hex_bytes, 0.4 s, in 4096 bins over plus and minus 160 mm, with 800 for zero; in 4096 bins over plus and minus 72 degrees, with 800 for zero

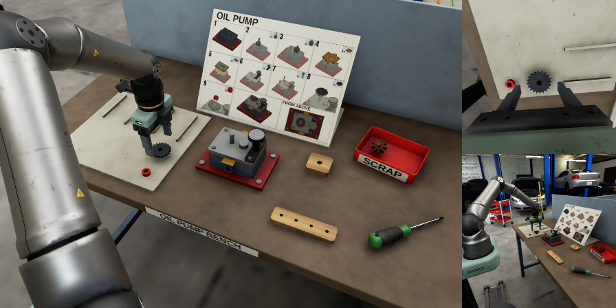R -200 681 740, 0 100 0, 43 0 90, 76. Camera 741, -1 70 71, 100 1 0

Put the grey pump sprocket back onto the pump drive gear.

80180B8978008008004FB
